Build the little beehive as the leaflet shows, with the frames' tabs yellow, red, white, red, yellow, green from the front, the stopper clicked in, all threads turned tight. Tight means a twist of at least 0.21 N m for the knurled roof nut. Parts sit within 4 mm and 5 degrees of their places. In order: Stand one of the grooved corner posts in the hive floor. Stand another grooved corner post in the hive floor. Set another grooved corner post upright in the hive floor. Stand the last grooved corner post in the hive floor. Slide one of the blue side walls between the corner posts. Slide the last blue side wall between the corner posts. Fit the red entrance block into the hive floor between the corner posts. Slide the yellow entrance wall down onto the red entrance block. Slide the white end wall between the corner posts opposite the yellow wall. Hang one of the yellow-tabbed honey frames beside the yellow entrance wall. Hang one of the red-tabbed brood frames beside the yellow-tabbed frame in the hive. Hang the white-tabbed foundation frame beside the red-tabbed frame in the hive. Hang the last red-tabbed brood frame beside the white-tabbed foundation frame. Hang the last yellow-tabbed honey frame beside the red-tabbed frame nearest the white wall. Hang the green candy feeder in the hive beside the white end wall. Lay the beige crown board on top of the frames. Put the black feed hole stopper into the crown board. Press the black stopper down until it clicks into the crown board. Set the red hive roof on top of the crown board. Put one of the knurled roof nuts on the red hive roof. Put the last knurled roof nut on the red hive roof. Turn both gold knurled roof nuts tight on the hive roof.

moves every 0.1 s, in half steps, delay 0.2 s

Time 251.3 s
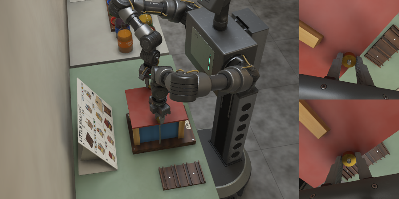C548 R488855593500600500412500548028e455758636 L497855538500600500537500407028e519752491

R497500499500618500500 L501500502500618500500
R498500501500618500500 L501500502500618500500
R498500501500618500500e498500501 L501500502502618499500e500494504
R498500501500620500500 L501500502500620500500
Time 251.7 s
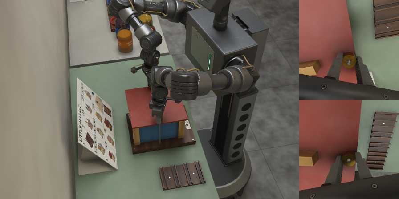C548 R488855593500600500476500597028e455758636 L497855538500600500456500410028e519751492

R498500501500618500500 L501500502500618500500
R498500501501618502500e500498500 L501500502499618498500e500494504
R498500501501616502500 L501500502499616498500
R498500501500618500500 L501500502500618500500
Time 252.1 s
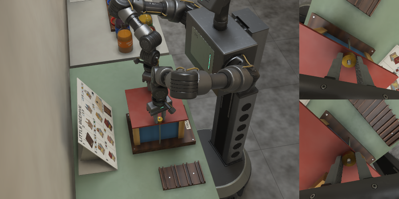C548 R488855593501600500547500588028e454759636 L497855538500600500407500463028e519750492

R499500503500618500500e499500503 L501500502502618499500e502494504
R499500503500592500500 L501500502502592499500
R499500503500548500500 L501500502500548500500
hold
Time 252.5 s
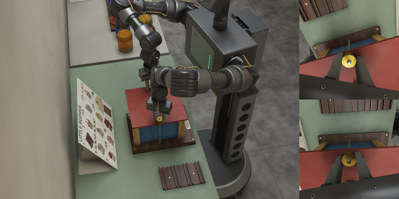C548 R488855593500600500598500519028e454759636 L497855538500600500412500548028e520749494

hold
hold
R499500503500500500514 L501500502500500500514
hold
hold
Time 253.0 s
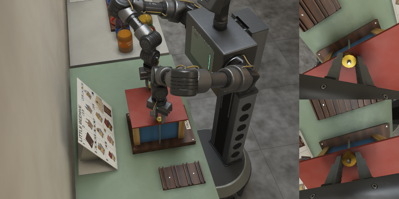C548 R488855593500600500599500513028e454759636 L497855538500600500416500554028e520749494

hold
hold
hold
hold
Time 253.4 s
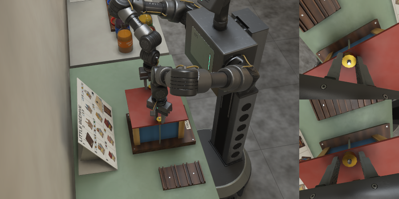C548 R488856593500600500599500513042e454759637 L497856538500600500416500554034e520749494

hold
R500498500500476500500 L500498500500476500500
R500498500500434500500 L500498500500434500500
R500500500500402500500 L500500500500402500500
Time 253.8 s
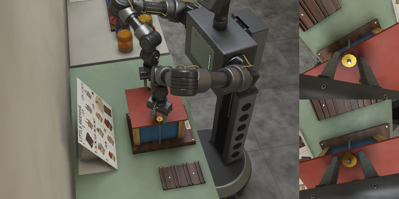C548 R488856593500600500599500514042e454759637 L497856538500600500415500553042e520749494

R500500500501394502500e503496496 L500500500500392500500e499504498
R500500500501392502500 L500500500500390500500
R500500500500390500500 L500500500500390500500
R502500499500390500500e502496499 L502500499500390500500e500504496
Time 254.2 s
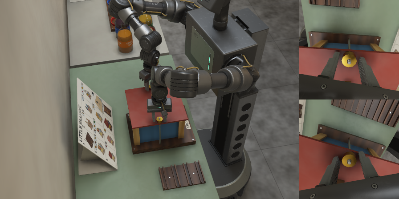C548 R488855593500600500569500572042e454759637 L497855538500600500401500489042e519750493

R500500500500390500500 L500500500500390500500
R500500500500390500500 L500500500500392500500
R500500500500392500500 L500500500500392500500e499504498
R500500500500390500500 L500500500500390500500
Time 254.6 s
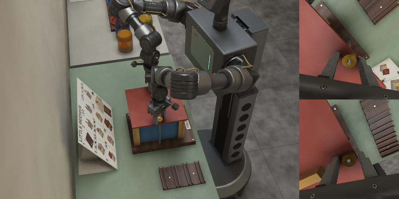C548 R488855593500600500488500599042e455758636 L497855538500600500445500417042e519751492

R500500500500390500500e502494499 L500500500500390500500
R500500500500390500500 L500500500500390500500
R500498500500392500500 L500498500500392500500e499502503
R501500502500390500500 L501500502500390500500
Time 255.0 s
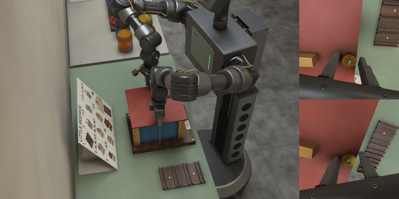C548 R488855593500600500428500570042e455758636 L497855538500600500510500401042e519752491

R501500502500390500500 L501500502499390498500
R500500500499390498500e501496502 L501500502499390498500
R500500500499390498500 L500500500500390500500
R500500500498414501500 L502500499500414500500e502500499
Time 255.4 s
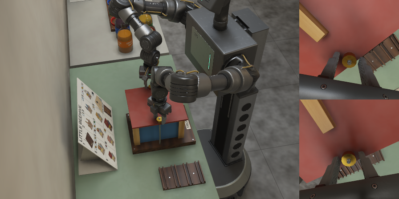C548 R488855593500600500401500490042e455758636 L497855538500600500583500444042e519753491

R502500499498454501500 L502500499500454500500
L500498500
hold
R498500501500502500460 L500500500500502500460
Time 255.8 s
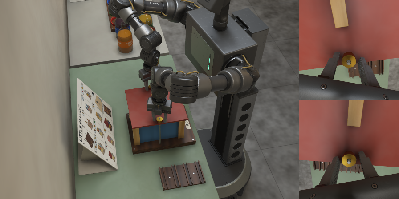C548 R488855593500600499412500452042e455758636 L497855538500600500598500480042e519753490

R498500501502500499460 L500500500500500500460
R500500500502500499460 L500500500500500500460
R500500500500500500470 L500500500500500500470
hold
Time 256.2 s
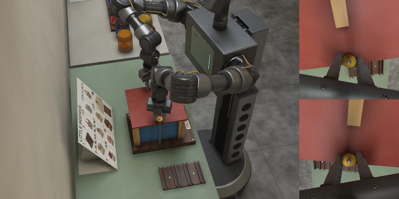C548 R488855593501600500412501452029e455758636 L497855538500600500598500480029e519753490

hold
R500500500501524502500 L500500500500524500500
R500500500501566502500 L500500500500564500500
R500500500500596500500e502498499 L500500500500596500500
R500500500500608500500 L500500500500608500500
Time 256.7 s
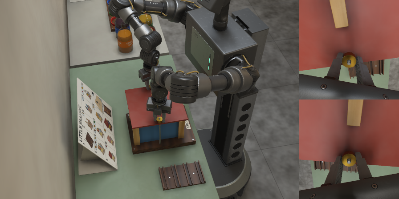C548 R488855593500600500410500457028e455758636 L497855538500600500597500475029e519753490

R500500500500610500500 L500500500500612500500e501490506
R499500498500610500500 L500500500500610500500
R499500498500610500500 L500500500500610500500
R497500499500610500500e502498499 L500500500500610500500e500494504
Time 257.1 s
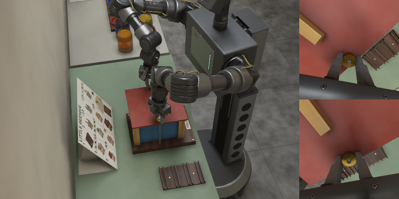C548 R488856593500600500407500537028e455758636 L497855538500600500548500412029e519752491

R497500499500610500500 L500500500500610500500
R498498501501610502500 L498500501500608500500
R498498501501610502500 L499500503500608500500e500492504
R498498501500610500500 L499500503500610500500
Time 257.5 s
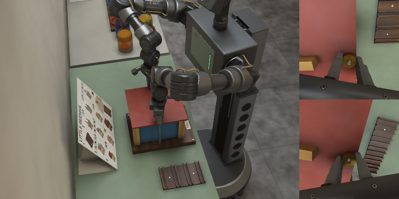C548 R488856593501600500459500591028e455758636 L497855538500600500472500404029e519751492

R498498501500610500500 L501500502502612499500
R498498501500608500500e502496499 L501500502502610499500e501494502
R498498501500610500500 L501500502502610499500
R498498501500612500500 L501500502500610500500
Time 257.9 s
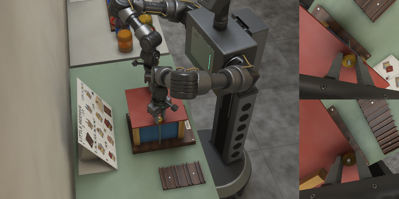C548 R488856593500600500535500594028e454759636 L497856538500600500413500451029e519750493

R498498501500612500500 L501500502500610500500
R499498503500612500500e503498501 L501500502500610500500e502492504
R500500500500590500500 L501500502500590500500
R500500500500548500500 L500500500500548500500
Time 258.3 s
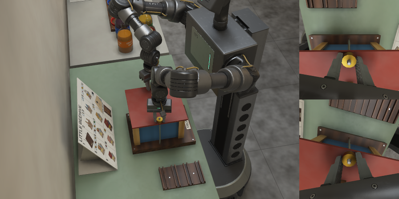C548 R488856593500600500590500543029e454759636 L497856538500600500403500525030e519749493

hold
hold
hold
R500500500500528500500 L500498500500530500500
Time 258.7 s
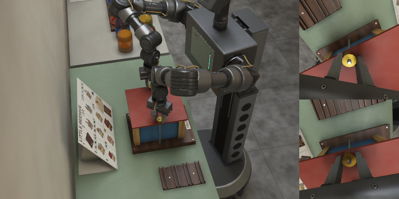C548 R488855593500600500599500514029e454759636 L497856538500600500414500552029e519749494

R500500500500548500500 L500498500500550500500
R500500500500540500500 L500500500500542500500
hold
hold
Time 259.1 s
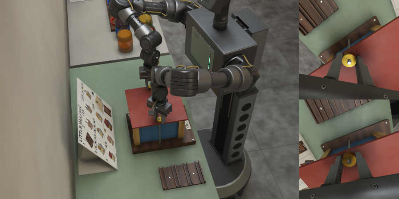C548 R488855593500600500600500494029e454759636 L497856538500600500427500568029e520749494

hold
R500500500500500500522 L500500500500502500521
hold
hold
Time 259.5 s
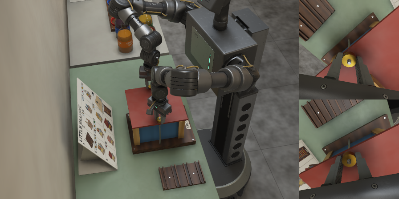C548 R488855593500600500600500491028e454759636 L497856538500600500429500571029e520749494

hold
hold
hold
R500488500 L500488500
R500470500 L500470500
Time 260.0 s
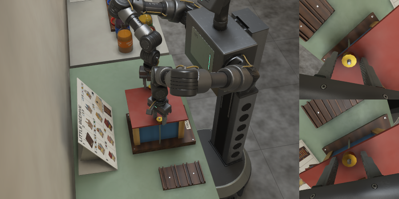C548 R488856593500600500600500491050e454759636 L497856538500600500430500571050e520749494

R498446501 L501444497500498500500
R495424503500496500500e520438532 L505424496500496500500e542444499
R484420508500488500506e519438544 L505422482500488500507e552442492
R467436514500476500500e512454552 L507436465500478500500
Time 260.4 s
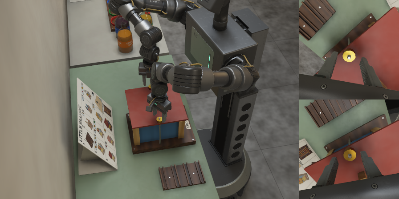C548 R487846593500600500600500492050e456751640 L497846537500600500429500570050e525741493

R453458518502468499512 L507458450499468498513
R444476518502466499500 L506476444499464498500
R446486517500466500505 L507486445500466500505
R451488517500468500500 L508488449500468500500
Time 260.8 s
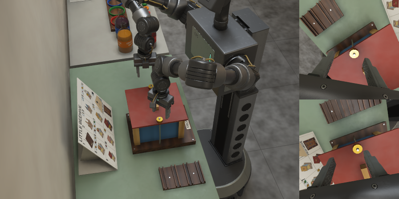C548 R479835597500600500599500512062e458745651 L499835528500600500416500555063e535736487

R461488517500472500500 L510488457500472500500
R469490513501478502500 L508490467500478500500
R479494508501486502500 L505494478500486500500
hold
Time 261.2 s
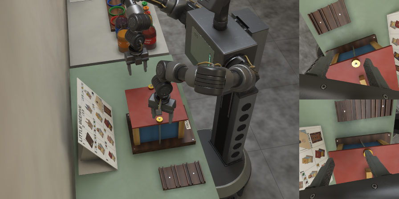C548 R470833600500600500595500531067e457745657 L501833519500600500407500537068e542736481

R498500501500500500503 L499500498500500500503
hold
hold
hold
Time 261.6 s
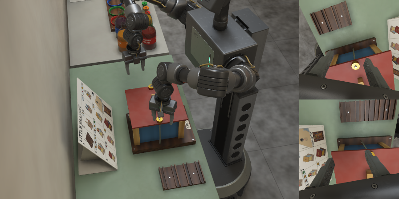C548 R469833600500600500594500533068e457744658 L501833518500600500406500535071e543736480

hold
hold
hold
hold
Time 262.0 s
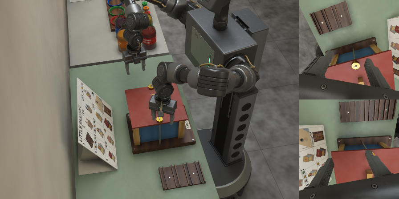C548 R469833600500600500594500533070e457744658 L501833518500600500406500535071e543736480

hold
hold
hold
hold
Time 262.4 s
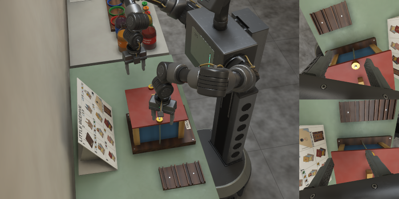C548 R469833600500600500594500533070e457744658 L501833518500600500406500535071e543736480

done
